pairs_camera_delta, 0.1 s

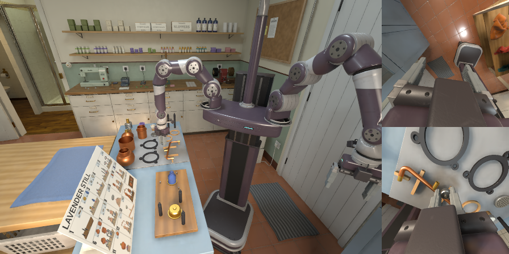R -193 107 1188, -1 87 49, -83 -28 48, 24. L 538 215 594, -1 88 48, -86 -25 44, 94. Base. Camera 1585, 1 -88 -48

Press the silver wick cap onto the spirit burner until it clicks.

R: position x=-12 y=+24 z=-50 rotation rx=-0.4 ry=-1.2 rz=-0.9 grip=-23 | L: rotation rx=+0.0 ry=+0.0 rz=+0.1 | base forward=+0 left=+0 turn_left=+0.0
